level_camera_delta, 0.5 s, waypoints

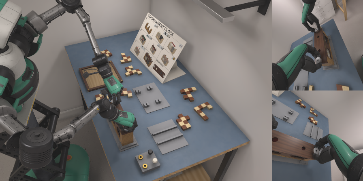R -44 959 727, 0 100 1, 99 0 16, 17, tips 15 29 124, 24 61 126, 6 60 125, -10 43 56, -22 42 51. L -121 959 904, -1 100 1, -65 -1 76, 17, tips 14 -31 124, 24 -62 125, 6 -64 125, -11 -43 56, -22 -42 51. Base. Camera 1096, 0 70 71, 100 0 0

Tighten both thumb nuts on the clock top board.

R498500500499540500486t503516495i498488496m500493497r500500500l500500500 L500500500499542500486t501483494i499508497m499508497r500500500l500500500 B500500500
